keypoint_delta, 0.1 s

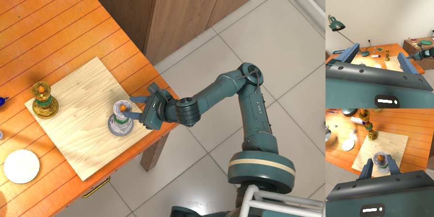R 81 1491 555, -70 66 28, 37 0 93, 40. L 0 1193 132, -51 7 86, 83 29 47, 110. Base. Camera 1687, 11 93 35, 99 -12 0

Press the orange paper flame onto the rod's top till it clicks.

R532480489496502486506502510 L500500500 B500500500
